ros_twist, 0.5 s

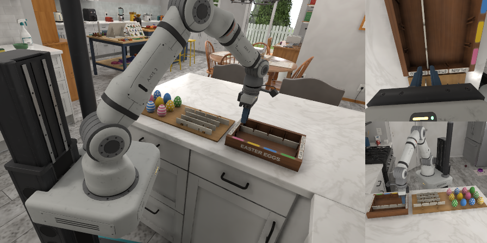R 491 387 69, 0 0 -100, -39 -92 0, 19. Base. Camera 322 -434 475, -11 87 -48, 99 16 6

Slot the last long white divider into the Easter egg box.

twist: {linear: {x: -0.215, y: 0.101, z: -0.014}, angular: {x: 0.00, y: -0.01, z: 0.00}}
gripper: {position: 0.019}
cmd_vel: {linear: {x: 0.000, y: 0.000}, angular: {z: 0.000}}
